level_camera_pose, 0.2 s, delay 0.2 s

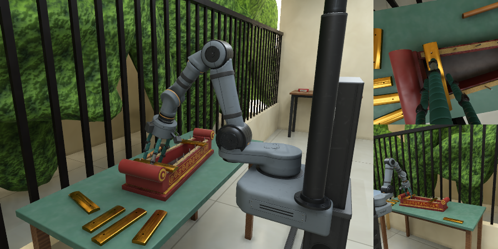R -150 408 1035, -32 93 18, 0 -19 98, 61. Base. Camera 526, 0 24 97, 100 1 0
R463602509468593518500481598061 B500500500

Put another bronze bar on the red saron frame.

R462594509468593518500481598065
